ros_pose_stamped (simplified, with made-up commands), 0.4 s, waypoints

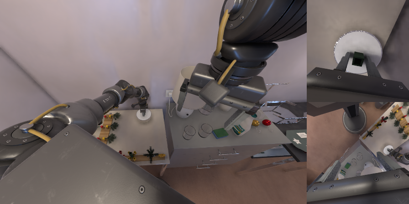R 317 -2 649, 0 0 -100, 0 100 0, 110. L 589 397 73, 0 0 -100, 85 53 0, 47. Base. Camera 120 38 868, 59 32 -74, 48 -88 0
right_pose: {position: {x: 0.3168, y: -0.0016, z: 0.6492}, orientation: {x: 0.001, y: 1.000, z: 0.000, w: 0.000}}
right_gripper: {position: 0.1100}
left_pose: {position: {x: 0.5893, y: 0.3974, z: 0.0729}, orientation: {x: -0.485, y: -0.874, z: 0.001, w: 0.001}}
left_gripper: {position: 0.0467}
base: {forward: 0.0000, left: 0.0000, turn_left: 0.000}

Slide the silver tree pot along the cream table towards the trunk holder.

right_pose: {position: {x: 0.3170, y: -0.0015, z: 0.6492}, orientation: {x: 0.001, y: 1.000, z: 0.000, w: 0.000}}
left_pose: {position: {x: 0.5897, y: 0.3977, z: 0.0729}, orientation: {x: -0.485, y: -0.874, z: 0.001, w: 0.001}}
left_gripper: {position: 0.0177}
